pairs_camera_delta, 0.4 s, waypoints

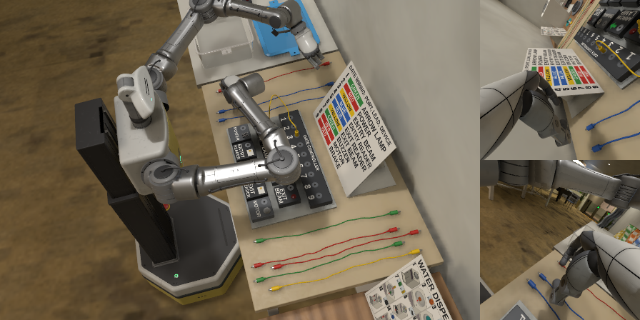R -47 -243 1867, -10 48 87, -52 -77 36, 17, tips 16 27 122, 17 74 123, 7 47 80, -11 43 71. L 301 -387 1875, 48 44 76, -29 -74 61, 18, tips 16 -27 122, 17 -75 123, 7 -47 80, -11 -44 71. Base. Camera 2399, -13 -55 -83

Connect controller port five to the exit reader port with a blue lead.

R: position x=-18 y=+30 z=+86 rotation rx=-12.5 ry=-8.1 rz=+21.1 thumb thumb_x=+0 thumb_y=+0 thumb_z=+0 index index_x=+0 index_y=+0 index_z=+0 middle middle_x=+0 middle_y=+0 middle_z=+0 ring ring_x=+0 ring_y=+0 ring_z=+0 | L: position x=+60 y=+46 z=+80 rotation rx=+5.5 ry=+16.9 rz=-8.8 grip=-1 thumb thumb_x=+0 thumb_y=+0 thumb_z=+0 index index_x=+0 index_y=+0 index_z=+0 middle middle_x=+0 middle_y=+0 middle_z=+0 ring ring_x=+0 ring_y=+0 ring_z=+0 | base forward=+0 left=+0 turn_left=+0.0
